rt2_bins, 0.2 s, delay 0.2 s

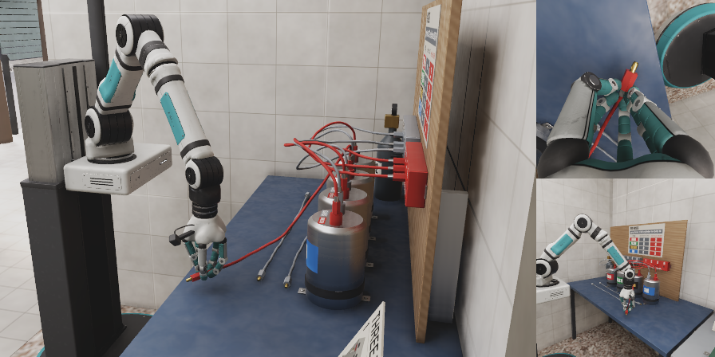R 463 -304 48, -4 3 -100, -21 98 4, 8, tips 0 -23 146, 11 1 152, 1 3 149, -7 6 147, -15 -10 146. Base. Camera 867 -1380 635, -21 93 -29, 97 23 0

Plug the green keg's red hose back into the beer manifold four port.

0 131 131 121 128 128 128 200 128 110 134 166 116 140 151 159 138 107 156 139 100 118 138 128 128 128
